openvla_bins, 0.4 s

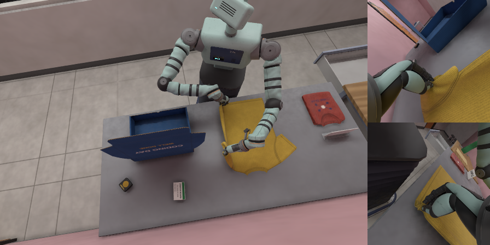R 255 -126 1182, -5 41 91, 99 -7 8, 0, tips 13 35 103, 19 47 105, 4 48 105. L 257 171 1020, -5 42 90, 97 -20 14, 0, tips 10 -41 101, 17 -46 105, 3 -47 104. Base. Camera 1889, -6 -40 -92

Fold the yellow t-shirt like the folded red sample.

134 126 125 127 117 131 0 128 128 128 128 128 128 128 128 128 147 120 116 126 119 137 0 128 128 128 128 128 128 128 128 128 128 128 128
